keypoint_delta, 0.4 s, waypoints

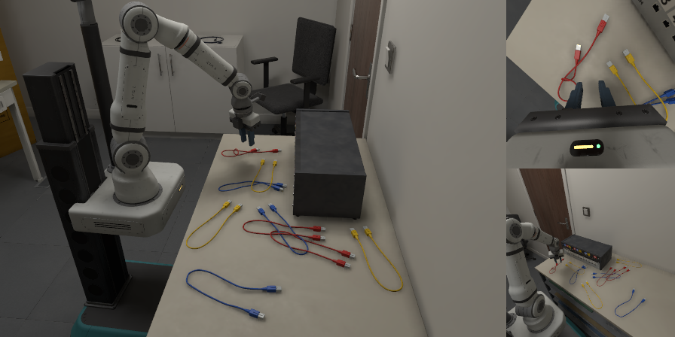R -28 660 1318, 9 98 16, 72 5 -70, 30. Base. Camera 745, -1 51 86, 100 1 0

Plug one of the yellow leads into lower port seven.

R581531430504481545526477579 B500500500
